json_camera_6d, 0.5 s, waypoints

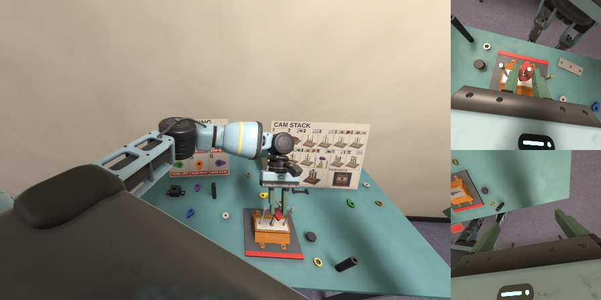R 503 125 288, -1 75 66, 100 4 -3, 109. L 166 189 474, -3 100 -3, -100 -2 4, 26. Base. Camera 598, 0 -76 -65
{"right": {"position": [0.503, 0.125, 0.288], "rotation": [0.051, -0.657, 0.752, 0.999, 0.040, -0.033], "gripper": 0.109}, "left": {"position": [0.166, 0.189, 0.474], "rotation": [-0.034, -0.031, -0.999, -0.999, -0.025, 0.035], "gripper": 0.026}, "base": [0.000, 0.000, 0.000]}

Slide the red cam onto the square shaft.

{"right": {"position": [0.503, 0.125, 0.288], "rotation": [0.051, -0.657, 0.752, 0.999, 0.040, -0.033], "gripper": 0.109}, "left": {"position": [0.166, 0.235, 0.515], "rotation": [-0.034, -0.030, -0.999, -0.999, -0.024, 0.035], "gripper": 0.021}, "base": [0.000, 0.000, 0.000]}
